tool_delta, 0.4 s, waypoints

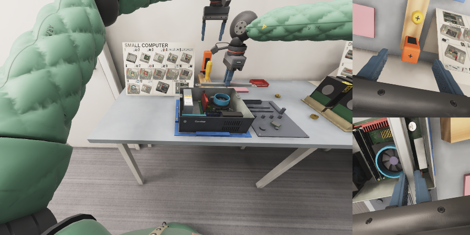R 238 249 526, 0 100 -1, 3 1 100, 13. L 184 102 736, 0 100 0, -100 0 4, 80. Base. Camera 394, 0 67 74, 100 0 0

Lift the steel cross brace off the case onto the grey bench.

R365569522500499500487 L500501500 B500500500
